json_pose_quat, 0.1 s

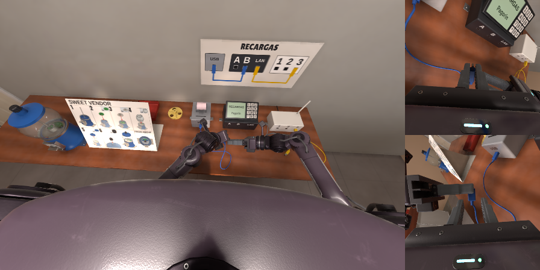R 422 -124 152, 16 91 -39, 53 -42 -74, 34. L 441 -80 151, 50 -40 -77, 17 -83 53, 10. Base. Camera 119 1 768, 48 3 -88, 6 -100 0
{"right": {"position": [0.422, -0.124, 0.152], "rotation": [0.507, -0.812, -0.188, -0.219], "gripper": 0.034}, "left": {"position": [0.441, -0.080, 0.151], "rotation": [0.250, 0.929, 0.154, 0.225], "gripper": 0.010}, "base": [0.000, 0.000, 0.000]}

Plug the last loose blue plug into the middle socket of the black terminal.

{"right": {"position": [0.420, -0.123, 0.152], "rotation": [0.520, -0.809, -0.174, -0.210]}, "left": {"position": [0.441, -0.079, 0.151], "rotation": [0.252, 0.928, 0.155, 0.225], "gripper": 0.000}}
